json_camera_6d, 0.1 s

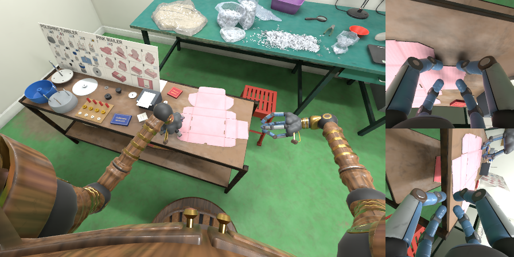R 415 -13 963, -83 7 55, -16 -98 -12, 30, tips 0 -25 179, 25 0 179, 0 25 179, -25 0 179. L -113 -10 979, 4 20 98, -80 60 -9, 48, tips 0 34 178, 34 0 178, 0 -34 178, -34 0 178. Base. Camera 856, 0 -52 -85
{"right": {"position": [0.415, -0.013, 0.963], "rotation": [-0.526, 0.189, -0.829, -0.161, -0.979, -0.121], "gripper": 0.030, "thumb": [0.000, -0.025, 0.179], "index": [0.025, 0.000, 0.179], "middle": [0.000, 0.025, 0.179], "ring": [-0.025, 0.000, 0.179]}, "left": {"position": [-0.113, -0.010, 0.979], "rotation": [0.603, 0.775, -0.188, -0.796, 0.598, -0.089], "gripper": 0.048, "thumb": [0.000, 0.034, 0.178], "index": [0.034, 0.000, 0.178], "middle": [0.000, -0.034, 0.178], "ring": [-0.034, 0.000, 0.178]}, "base": [0.000, 0.000, 0.000]}

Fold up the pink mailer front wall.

{"right": {"position": [0.416, -0.013, 0.963], "rotation": [-0.524, 0.190, -0.830, -0.164, -0.979, -0.120], "gripper": 0.030, "thumb": [0.000, -0.025, 0.179], "index": [0.025, 0.000, 0.178], "middle": [0.000, 0.025, 0.179], "ring": [-0.025, 0.000, 0.178]}, "left": {"position": [-0.096, -0.007, 0.979], "rotation": [0.603, 0.775, -0.190, -0.796, 0.599, -0.086], "gripper": 0.049, "thumb": [0.000, 0.034, 0.178], "index": [0.035, 0.000, 0.179], "middle": [0.000, -0.034, 0.179], "ring": [-0.034, 0.000, 0.179]}, "base": [0.000, 0.000, 0.000]}
